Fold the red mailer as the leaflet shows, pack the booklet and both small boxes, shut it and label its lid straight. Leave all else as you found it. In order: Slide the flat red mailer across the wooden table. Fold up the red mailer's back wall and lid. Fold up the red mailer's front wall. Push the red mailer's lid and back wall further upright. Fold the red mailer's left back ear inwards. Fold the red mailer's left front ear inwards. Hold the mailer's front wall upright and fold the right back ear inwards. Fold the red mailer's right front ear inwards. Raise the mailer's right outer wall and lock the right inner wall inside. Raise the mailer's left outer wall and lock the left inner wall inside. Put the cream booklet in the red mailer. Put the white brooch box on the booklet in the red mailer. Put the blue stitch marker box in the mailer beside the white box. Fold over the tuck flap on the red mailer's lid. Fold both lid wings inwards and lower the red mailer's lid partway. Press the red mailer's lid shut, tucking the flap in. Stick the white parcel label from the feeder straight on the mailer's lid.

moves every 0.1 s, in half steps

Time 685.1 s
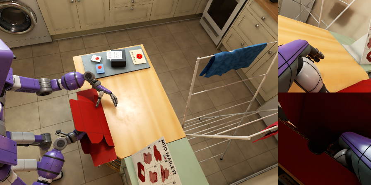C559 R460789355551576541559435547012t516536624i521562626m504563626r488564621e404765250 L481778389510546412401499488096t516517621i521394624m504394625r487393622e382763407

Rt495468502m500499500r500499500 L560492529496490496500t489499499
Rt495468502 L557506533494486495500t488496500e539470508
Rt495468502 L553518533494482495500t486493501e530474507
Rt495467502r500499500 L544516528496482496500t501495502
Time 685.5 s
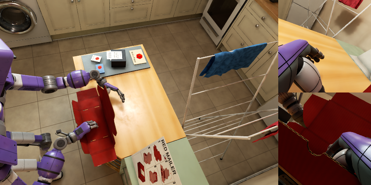C559 R460788355551576541559435547013t516534624i521562626m504562626r488563621e404765250 L493778396520542412402500478096t506515621i521394624m504394625r487393622e390757409

L530514519498486498500t507497502
Rt494467501 L517508512t509498502
Rt494466501 L506502503500496500500
hold
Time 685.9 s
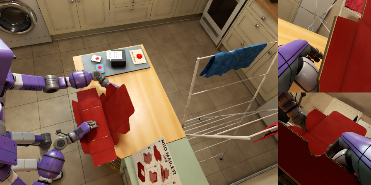C559 R460788356551576541559435547014t516533624i521562626m504562626r488563621e404765250 L497779398526541413404500472096t514512623i521394624m504394625r487393622e393755408

Rt494467501 Lt501500500
R505516494496502504500t495464500i500503500m500504500r500504500 L499502506500498500500t501498501i500502501m500503500r500503500
R518500498484502519500t495459499i500509500m500509500r500510500e556476503 L488508543504490502500t500493501i500508501m500509500r500508500
R532484501471500536500t495455497i500514500m500514500r500511500e601456513 L479514580510480503500t500487501i500511501m500513500r500512500
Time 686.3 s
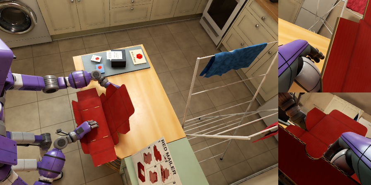C559 R462787356547579538563439549024t516527625i521565626m504566626r488566621e409763251 L496780401528542414405500469096t515510624i521397625m504397625r487397622e391756409

R535486495462498543500t496455495i500517500m500517500r500516500e607446520 L474512588516480503500t500487501i500513500m500513500r500511500
R526500484462496545500t498465493i500515500m500515500r500513500e587448520 L474508570518486506500i500511500m500512500r500511500
R520510474462496545500t501478494r500512500e575448519 L473500558522490506500i500505500m500505500r500505500
R518512474464494541500t501505501r500506500 L474498542522494506500t500498498i500505500m500505500r500504500
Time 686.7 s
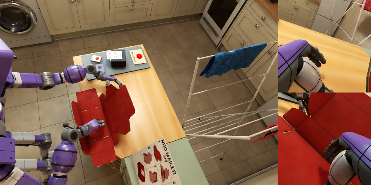C559 R467787352518597514575477562087t513482620i521584626m504584626r488583622e428752255 L491782418537554424410502457070t515497625i521412625m504412625r487410622e383758415

R514508481475496530500t502520505 L476494540524496504500t500504499i500502500m500501500r500504500
R507504491486498517500t501522505 L473496536524498506500t500496500i500506500m500504500
R502500496493498507500t501517502 L445492513528508506500t500497500i500501500m500501500
L413490488533520509500
